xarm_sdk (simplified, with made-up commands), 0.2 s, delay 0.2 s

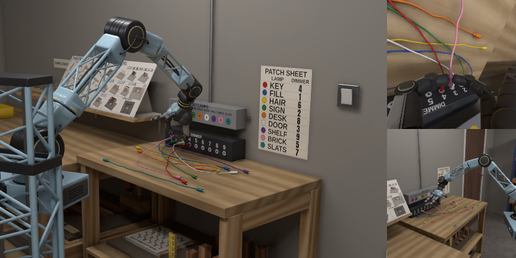R 857 -126 88, 29 40 -87, 25 84 47, 4, tips 0 -16 156, 30 124 158, 0 11 160, -30 126 156. Base. Camera -1297 -1089 573, 91 37 -19, 38 -93 1
arm.set_servo_cartesian([856.6, -125.5, 88.0, 151.4, 8.1, 159.2])
arm.set_gripper_position(21)
arm.move_thumb(0.0, -16.2, 156.5)
arm.move_index(30.3, 124.0, 157.7)
arm.move_middle(0.0, 10.8, 159.7)
arm.move_ring(-30.3, 125.6, 155.7)
base.move(0.0, 0.0, 0.0)

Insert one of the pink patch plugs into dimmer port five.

arm.set_servo_cartesian([876.5, -169.4, 44.7, 148.4, 8.1, 150.0])
arm.set_gripper_position(0)
arm.move_thumb(0.0, 4.9, 142.3)
arm.move_index(30.3, 126.1, 155.8)
arm.move_middle(0.0, -22.5, 132.2)
arm.move_ring(-30.3, 125.5, 155.8)
base.move(0.2, 0.0, 0.0)
